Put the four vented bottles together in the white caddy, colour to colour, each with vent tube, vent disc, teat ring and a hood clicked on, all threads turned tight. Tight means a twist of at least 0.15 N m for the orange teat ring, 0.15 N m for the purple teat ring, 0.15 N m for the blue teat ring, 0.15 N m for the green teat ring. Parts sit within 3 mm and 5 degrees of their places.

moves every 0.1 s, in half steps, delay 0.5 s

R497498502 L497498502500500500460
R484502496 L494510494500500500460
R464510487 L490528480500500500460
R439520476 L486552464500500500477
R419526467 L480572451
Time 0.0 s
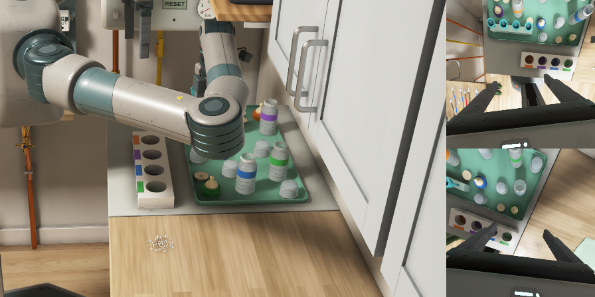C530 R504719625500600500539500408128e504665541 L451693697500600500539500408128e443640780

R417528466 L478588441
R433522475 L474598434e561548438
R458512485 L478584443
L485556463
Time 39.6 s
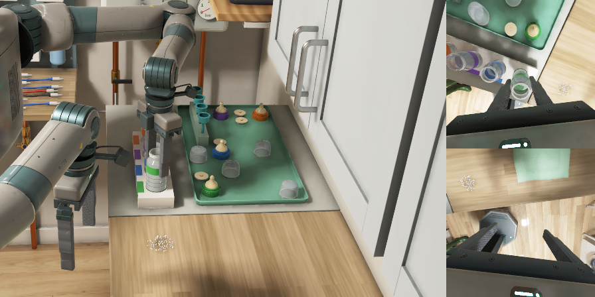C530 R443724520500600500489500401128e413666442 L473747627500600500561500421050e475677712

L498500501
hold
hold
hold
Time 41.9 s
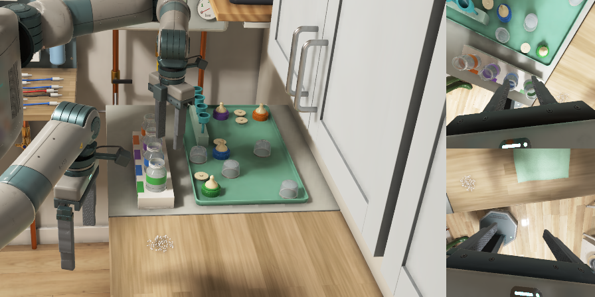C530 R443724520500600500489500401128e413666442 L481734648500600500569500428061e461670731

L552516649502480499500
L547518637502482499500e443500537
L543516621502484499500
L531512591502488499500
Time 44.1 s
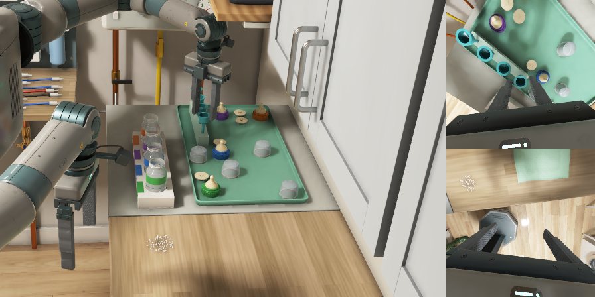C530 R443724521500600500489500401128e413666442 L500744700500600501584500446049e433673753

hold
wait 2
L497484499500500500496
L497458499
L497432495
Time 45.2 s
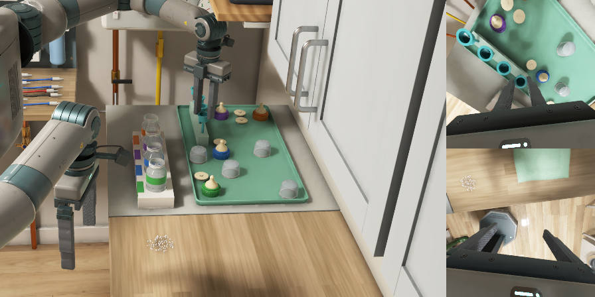C530 R443724521500600500489500401128e413666442 L500741700500600500584500446035e433672753

L426438381
L423446376
L421458372
L422472370
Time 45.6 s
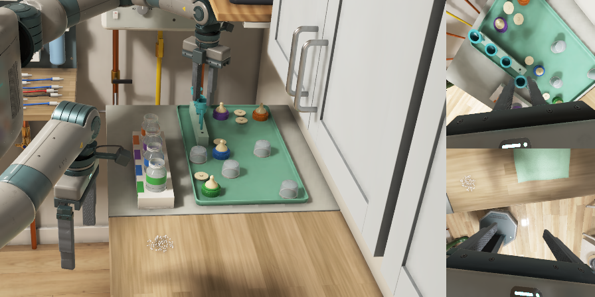C530 R443724521500600500489500401128e413666442 L498729696500600500585500447035e434669752

L424480373e579476437
L426482381e576470433
L433488393e570472434
L442498407
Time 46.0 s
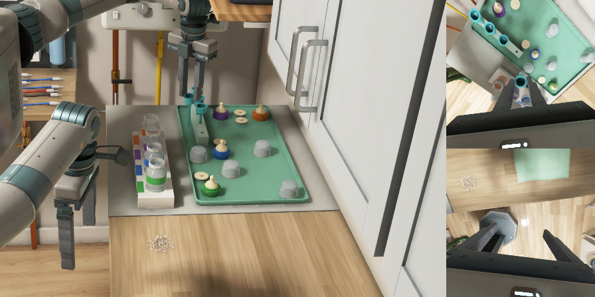C530 R443724520500600500489500401128e413667442 L488719679501600501585499447035e441665748

L455508429
L472508456
L485506479
hold
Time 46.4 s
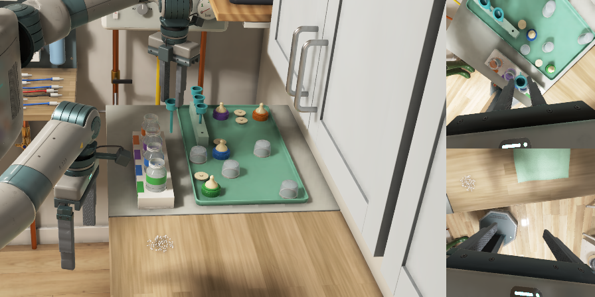C530 R443724520500600500489500401128e413666442 L476715658501600501585500447035e455659737

hold
hold
hold
L498524501
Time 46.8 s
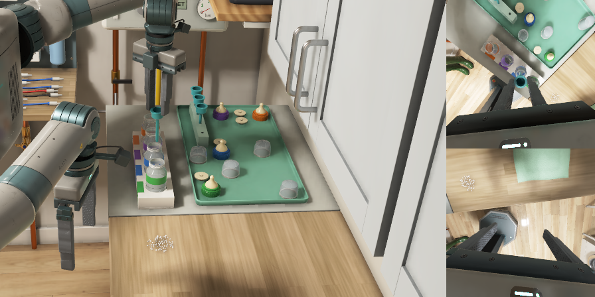C530 R443724520500600500489500401128e413667442 L470715647500600501584500446035e460658731

L498552501
L497580502
L497592502
L497590502e500552504
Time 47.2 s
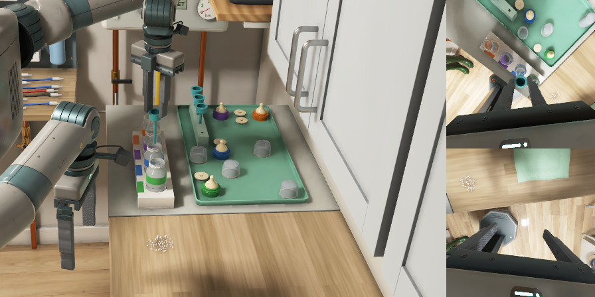C530 R443724520500600500489500401128e413667442 L469716646500600500585500447035e461658730

L498580501e500544504
L498566501
L498554501
L497536502
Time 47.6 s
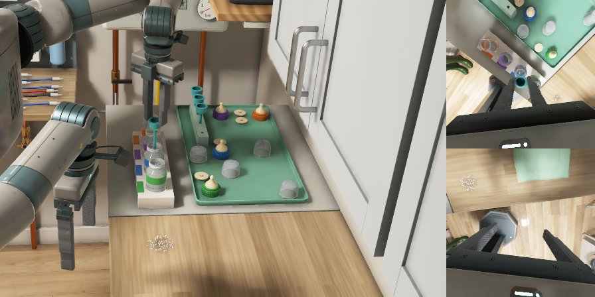C530 R443724520500600500489500401128e413667442 L469725646500600501584500447035e462664730

hold
hold
hold
hold
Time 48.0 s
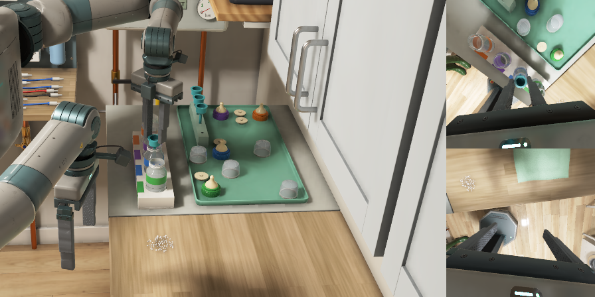C530 R443724520500600500489500401128e413666442 L469737647500600500584500447035e462670731

L497498499500500500514
hold
hold
hold
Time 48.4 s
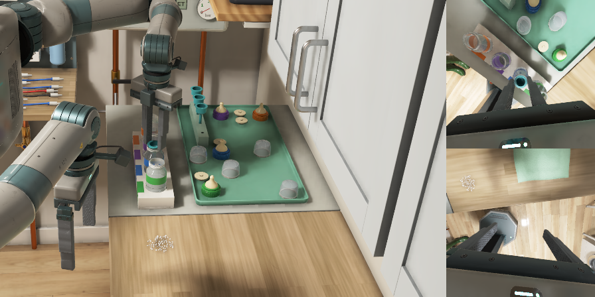C530 R443724520500600500489500401128e413666442 L469739647500600500584500446035e461672731

L499496503
L503482512
L508468528
L518462557
L525468585
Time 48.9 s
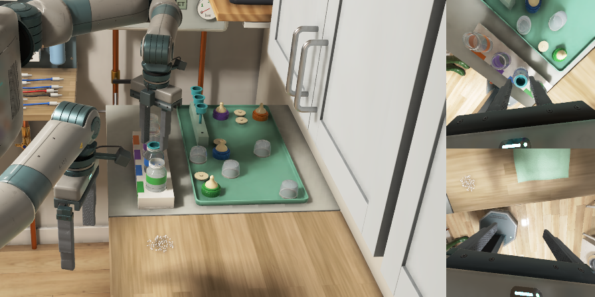C530 R443724520500600500489500401128e413666442 L469739647500600500584500446049e461672731

L533478613
L539488631
L539496640
L542502643500500500500
L542504643
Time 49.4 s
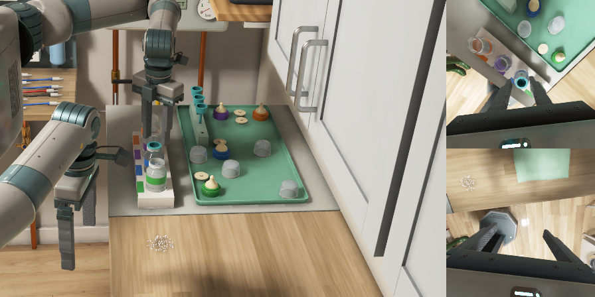C530 R443724520500600500489500401128e413666442 L471735651500600500584500446049e456670736

L543508642
L543510642
L543512642
L543512642
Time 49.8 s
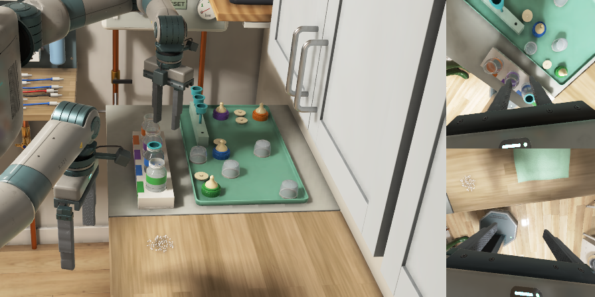C530 R443724521500600500489500401128e413666442 L477734670500600500584500446049e440670749

L542514643
L541514639
L539514631
L534514615
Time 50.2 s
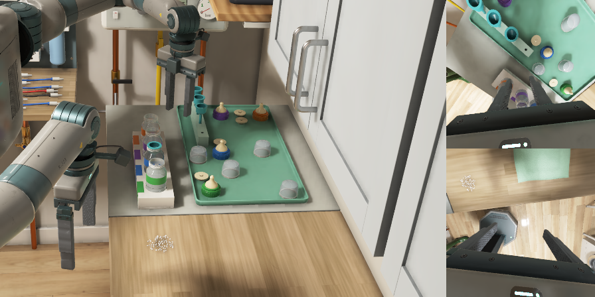C530 R443724521500600500489500401128e413666442 L483735689499600499584500446049e429671755

L529512595
L520506565
L510502536
hold
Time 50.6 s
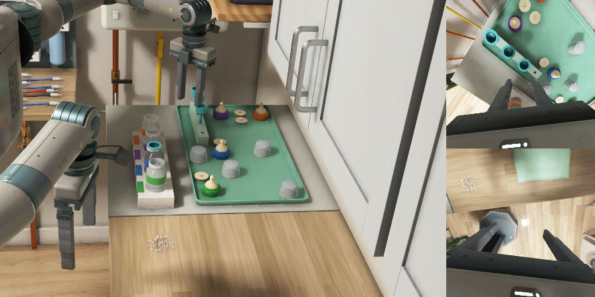C530 R443724521500600500489500401128e413666442 L490737711499600499584500446049e420671759

hold
hold
hold
hold
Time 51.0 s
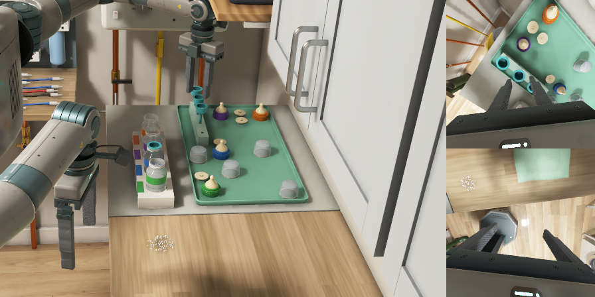C530 R443724521500600500489500401128e413666442 L495739727500600499584500446049e416672760

hold
L498498497
hold
hold
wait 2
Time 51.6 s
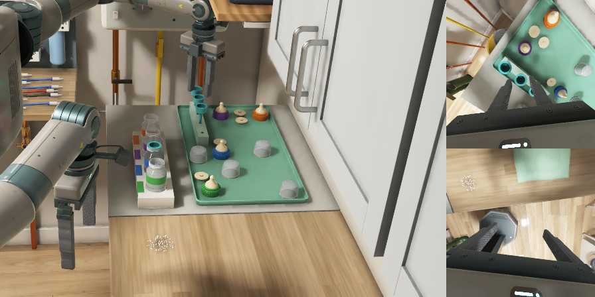C530 R443724521500600500489500401128e413666442 L495740729500600500584500446049e416672760

L497512499
L497526499
L497528499
hold
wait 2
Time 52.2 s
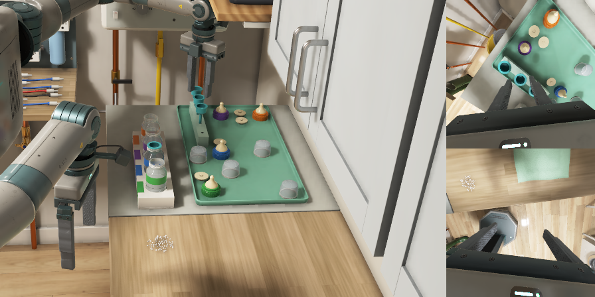C530 R443724521500600500489500401128e413666442 L495740728500600500584500446049e416672760

hold
L497498499500500500483
hold
hold
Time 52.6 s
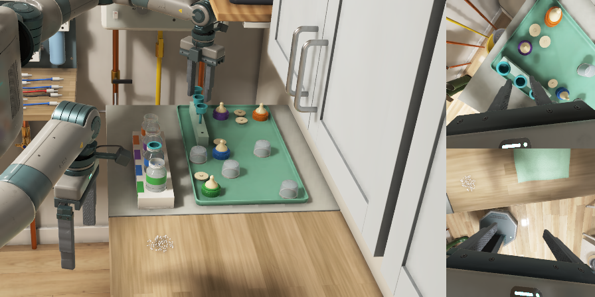C530 R443724521500600500489500401128e413666442 L495744728500600500584500446049e416672760

hold
L497492499500500500496
L497470499
L496440498
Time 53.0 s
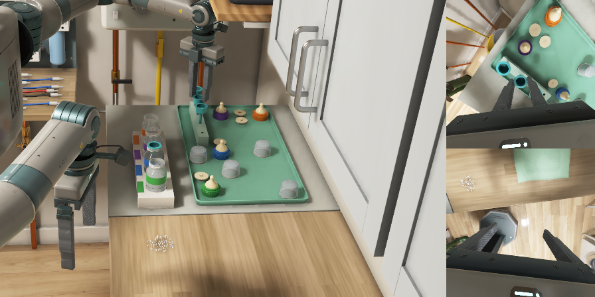C530 R443724521500600500489500401128e413666442 L495744728500600500584500446036e416673760

L491416489
L480402475
L460402449
L439406422
Re499500503 L422418402e496480500
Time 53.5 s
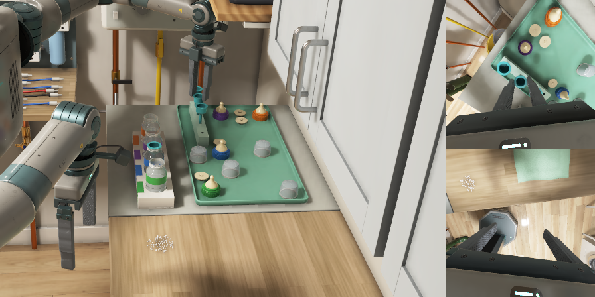C530 R443724521500600500489500401128e413666442 L495741728500600500584500446035e416672760

L413428389
L406446382
L404458378
L406470382
